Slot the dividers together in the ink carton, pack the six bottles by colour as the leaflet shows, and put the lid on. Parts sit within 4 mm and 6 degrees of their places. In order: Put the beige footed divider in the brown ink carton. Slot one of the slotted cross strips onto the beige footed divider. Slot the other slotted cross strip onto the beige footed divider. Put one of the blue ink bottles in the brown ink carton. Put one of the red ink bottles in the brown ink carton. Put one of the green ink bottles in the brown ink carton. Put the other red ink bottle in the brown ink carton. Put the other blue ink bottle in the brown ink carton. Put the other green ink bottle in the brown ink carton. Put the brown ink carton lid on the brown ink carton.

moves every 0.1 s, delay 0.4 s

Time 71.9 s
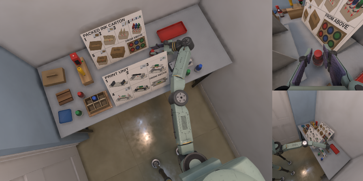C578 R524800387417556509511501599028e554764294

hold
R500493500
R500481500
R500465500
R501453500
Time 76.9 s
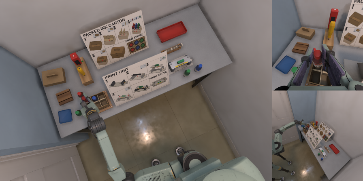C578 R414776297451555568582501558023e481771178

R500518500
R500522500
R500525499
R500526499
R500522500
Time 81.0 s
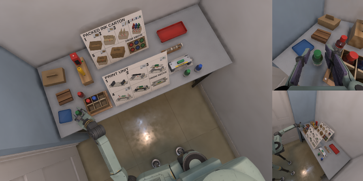C578 R397798277433556549560500580040e484782171

hold
hold
hold
hold
hold
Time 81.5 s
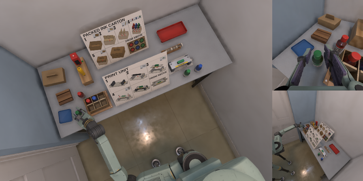C578 R397799278433556549560500580038e484783172

hold
hold
R500497500
R500487500
R500474499
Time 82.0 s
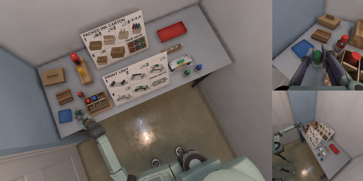C578 R397799278433555549560501580023e484783171

R500458499
R500449500
R501449500
R501458500
R500475500501500500500
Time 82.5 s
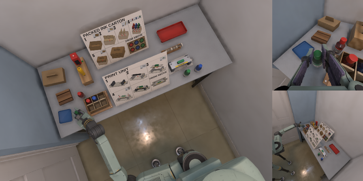C578 R397794278433555549560501580023e483780172

hold
hold
R500500500
R502499501
R510498508500504501500
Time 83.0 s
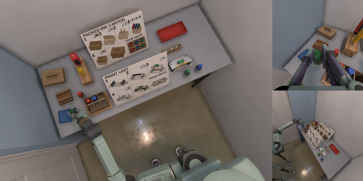C578 R397773277433556550560500580023e482768174

R520496517500508501500e500498498
R532496524500513501500e501500498
R542496528500516500500e500502498
R544497530500518500500e500504500
R544495533500518500500
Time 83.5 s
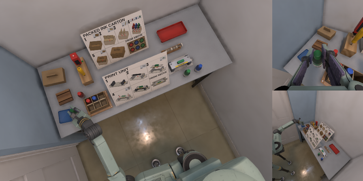C578 R398772279434555551561500579023e482769174

R545498535500519499500
R542499534500518499500
R534504527500515500500
R524509519500510500500
R511515509500505500500
